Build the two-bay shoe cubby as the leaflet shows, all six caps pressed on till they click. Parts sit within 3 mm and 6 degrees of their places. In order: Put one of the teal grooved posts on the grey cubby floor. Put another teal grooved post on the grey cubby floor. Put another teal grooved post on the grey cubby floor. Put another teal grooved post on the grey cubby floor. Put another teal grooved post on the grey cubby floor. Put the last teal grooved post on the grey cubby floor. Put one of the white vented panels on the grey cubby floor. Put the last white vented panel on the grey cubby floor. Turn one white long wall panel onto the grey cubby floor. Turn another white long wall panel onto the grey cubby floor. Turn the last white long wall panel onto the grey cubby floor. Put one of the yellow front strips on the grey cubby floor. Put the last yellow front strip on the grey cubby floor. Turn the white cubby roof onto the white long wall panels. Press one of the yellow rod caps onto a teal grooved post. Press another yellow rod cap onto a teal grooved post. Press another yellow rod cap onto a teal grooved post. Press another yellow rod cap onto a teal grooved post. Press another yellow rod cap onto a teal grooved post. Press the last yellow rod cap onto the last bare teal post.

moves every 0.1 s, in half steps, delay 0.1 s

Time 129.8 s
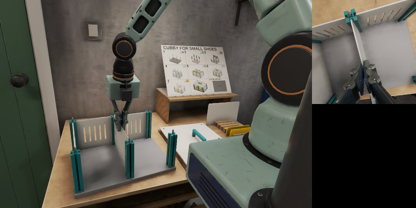C519 R472574405490598519590501543003e533438379

R500506500
hold
hold
R500502500500502500510
R500502500500502500508
hold
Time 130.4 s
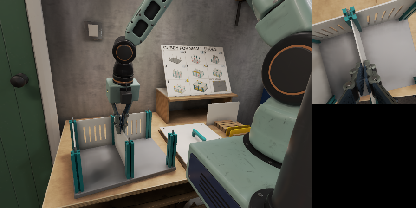C519 R472574405491598519591500542013e533439379

hold
R500486500
R500462500
R514446511500502500500
R537446527500508500500
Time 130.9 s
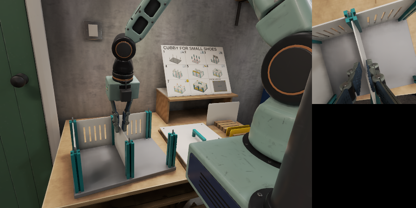C519 R472569405490598519591501542014e537435376

R559458545500514500500
R575476558500520500500
R584488563502524499500e546490499
R584494563502528499500
R586494564502530499500
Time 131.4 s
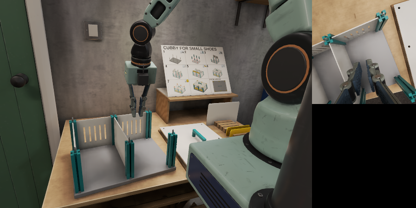C519 R491561419494597522597500526014e550431374

R586496564503532497500
R586498564503536497500
R580498561503536497500
R579500559503536497500
R581500558503536497500e520508515
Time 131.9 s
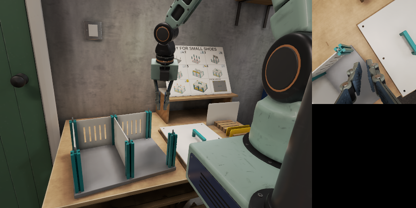C519 R514560436502597524600499494014e555430375

R578500558503536497500
R575502555503536497500
R574502553503536497500
R575502555503536497500
R575502558504536499500
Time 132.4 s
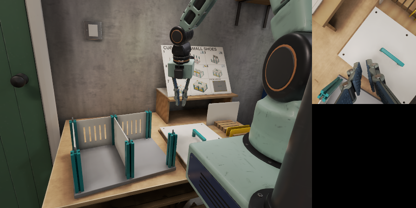C519 R535560451512596523592498460014e560434381

R574502556504534499500
R575502555502534499500e518524529
R577504556502536499500e521528532
R579506559503536497500e516530533
R582506560503536497500e515532534
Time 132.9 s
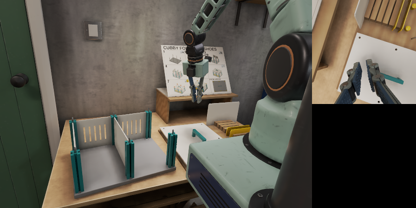C519 R558561468521596519571498430014e564441389

R583506561503534497500e517538537
R584508563503534497500e520542538
R586508564504532499500e521548539
R584510563504530499500e521554539
R582512560503526497500e523558538
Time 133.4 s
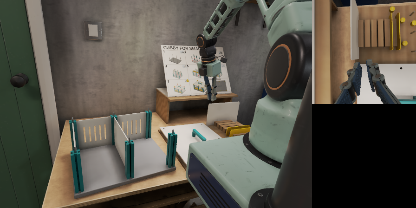C519 R581563485527595513546499411014e570454400

R582512560503522497500
R571512553503518497500
R553510540502512499500
R532506523502506499500
R513502510
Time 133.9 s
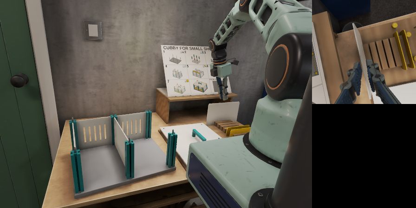C519 R598566497530595509532499405014e575469408

hold
R498500501503500500500
hold
hold
R499512498
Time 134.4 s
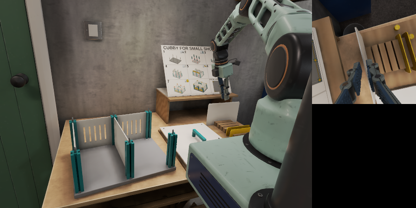C519 R598566498530595511532501405014e575469408

R499524498
R502532499
R500534500
R500532500
R500526500
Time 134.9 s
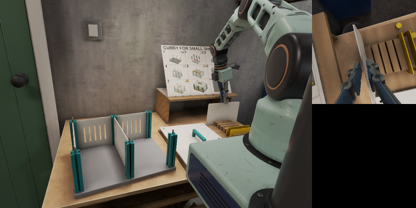C519 R598574497530595511532501405014e575472410

R500516500
hold
hold
R500498500500500500486
hold
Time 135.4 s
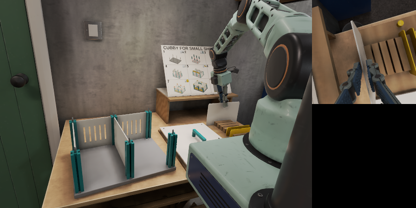C519 R598576497530595511532501405013e575473410

hold
hold
hold
hold
R500496500
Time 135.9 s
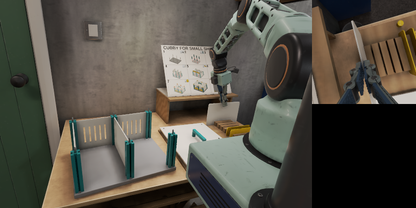C519 R598576497530595511532501405003e575473410

R500474500
R496450498
R480434485500494500500
R464432468500488500500e493426462
R443442451499480498500e489418452
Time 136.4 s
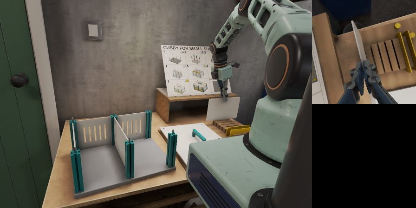C519 R595565495529595512535501406003e574462405

R431456440499472498500
R427464438498468501500
R429468441498466501500
R435472445497466500500
R436476446497464500500
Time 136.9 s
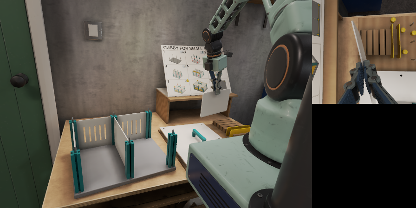C519 R577554480526595520560501420003e569442390

R441476450497464500500
R444478450498464501500
R444478453498464501500
R445480454498464501500
R448480455498466501500e505474462
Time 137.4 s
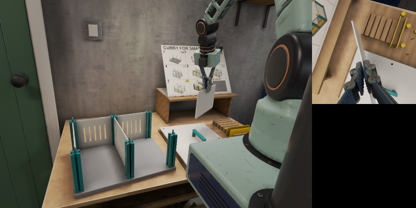C519 R559548465517595528585500448003e567431376

R448482455498466501500e506476459
R445482454498464501500e501478460
R445482454497464500500e498480460
R446480456499464498500e497480461
R445482454498464501500
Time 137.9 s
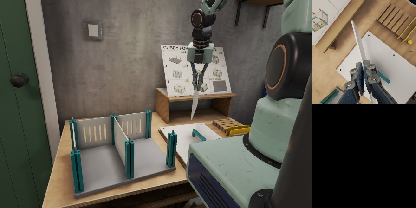C519 R546543454508595531597500475003e567425365

R445482452498464501500
R443482451498466501500
R440482448500466500500
R439482447500464500500
R435480445498464501500
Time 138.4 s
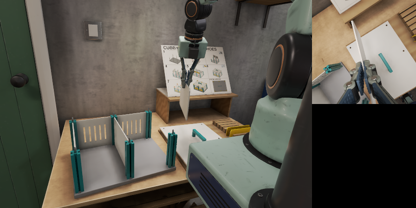C519 R528538439496595532599499513003e565421354

R429480441498464501500
R427482438498466501500
R431482440498472501500
R441490450497478500500
R458496464500486500500
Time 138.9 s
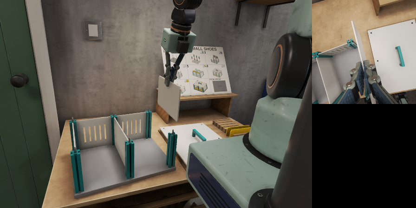C519 R511533424488595529592500538003e561418344

R479500484
R493500495498498501500
hold
hold
R502510499
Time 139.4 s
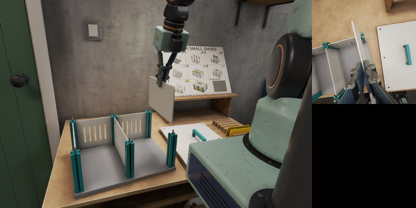C519 R507533421487595528590500543003e560418343

R502520499
R503524500
R503524500
R500524500
R500526500
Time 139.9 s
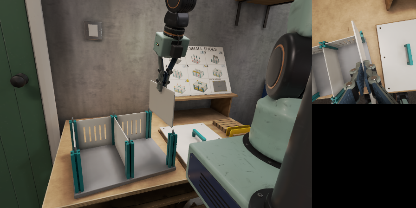C519 R508539421487595528590500543003e561419348

R500528500e507508528
R499534498
R500544500
R500558500
R500572500
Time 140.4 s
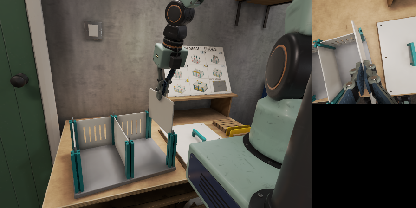C519 R508549421486595528591500543003e561422358

R500580500
R500582500
R502574499
R502558499
R502542499502500499500
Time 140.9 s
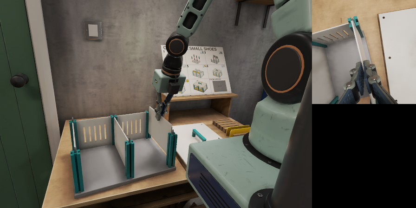C519 R508570421486595528590501543003e548429371

R500520500
R500504500
hold
hold
R500502500500500500510
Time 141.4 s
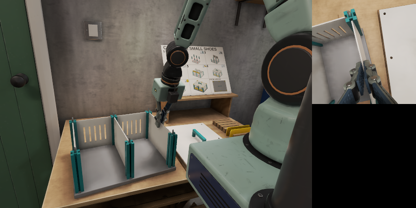C519 R508574421486595528590500543003e544430371

R500502500500500500508
hold
hold
R501494502
R501474502
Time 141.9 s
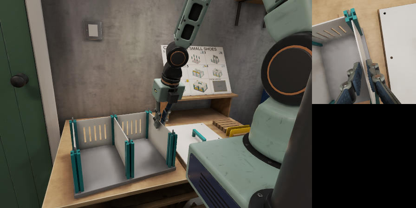C519 R508574421486595528590500543014e544430371

R504454502500502500500
R526450510498508501500
R552460520497514503500
R576482531494524502500
R586504533494530502500e548504512
